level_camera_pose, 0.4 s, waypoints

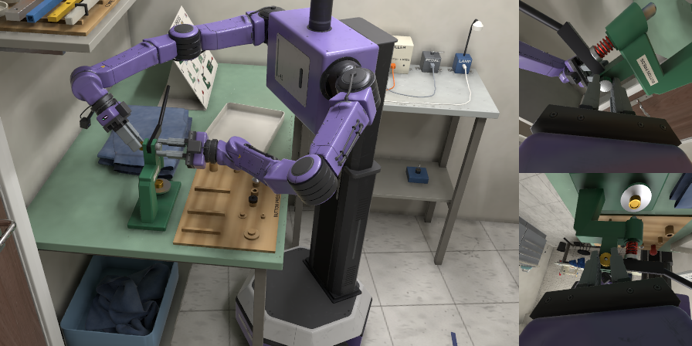R -314 814 1271, 62 74 -26, 8 27 96, 21. L -244 819 1265, -100 0 9, -7 68 -73, 22. Base. Camera 1027, 2 58 82, 100 -3 0
R422704568562574474508527596021 L439705566400500509493568427022 B500500500

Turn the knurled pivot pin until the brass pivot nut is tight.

R422704568562574474509526596034 L439705566400500509493568427036 B501500500
